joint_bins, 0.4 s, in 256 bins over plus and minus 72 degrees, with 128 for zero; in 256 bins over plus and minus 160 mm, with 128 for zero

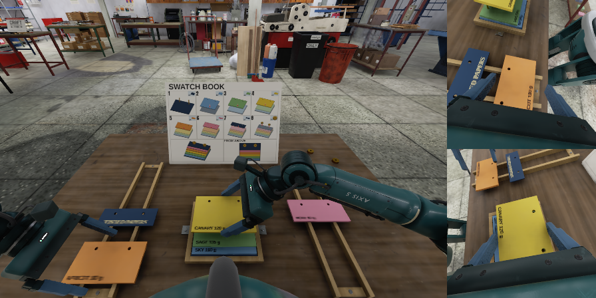R joints 53 42 -67 122 -101 61 -20, 358 -8 69, 0 67 -75, 100 0 0, 99. L joints 24 104 -55 129 -47 47 -92, 254 274 57, -3 -67 -74, -100 3 1, 102. Torso joints 398. Base. Head 0 39. Camera 115 0 477, 77 0 -64, 0 -100 0

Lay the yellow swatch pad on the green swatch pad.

126 128 127 127 126 126 127 204 128 128 128 128 128 128 128 236 128 128 128 128 128 128
